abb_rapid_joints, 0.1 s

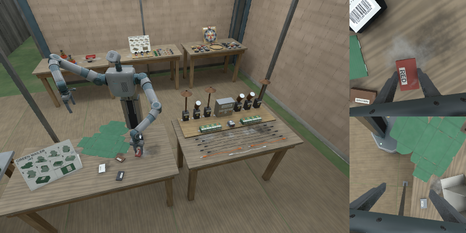R joints -8 127 6 124 -60 68 -67, 424 -431 384, 0 0 -100, 99 17 0, 128. L joints 74 28 -89 66 79 -77 27, 730 230 51, 1 0 -100, 21 98 0, 54. Torso joints 786. Base. Camera 1855 587 1474, -76 0 -65, 1 100 -1
T_ROB_R: MoveAbsJ [-7.6,126.8,6.4,124.5,-59.9,68.2,-66.7], vmax, fine, tool0;
T_ROB_R: g_MoveTo 128.0;
T_ROB_L: MoveAbsJ [73.5,27.9,-89.3,65.7,79.0,-77.3,26.6], vmax, fine, tool0;
T_ROB_L: g_MoveTo 54.2;
Set_torso [786.5];
Set_base [0.0,0.0,0.0];

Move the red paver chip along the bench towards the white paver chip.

T_ROB_R: MoveAbsJ [-7.7,126.8,6.4,124.5,-60.0,68.1,-66.7], vmax, fine, tool0;
T_ROB_L: MoveAbsJ [76.1,34.6,-89.5,83.4,79.4,-81.3,40.8], vmax, fine, tool0;
T_ROB_L: g_MoveTo 44.3;
Set_base [-0.2,0.0,0.0];
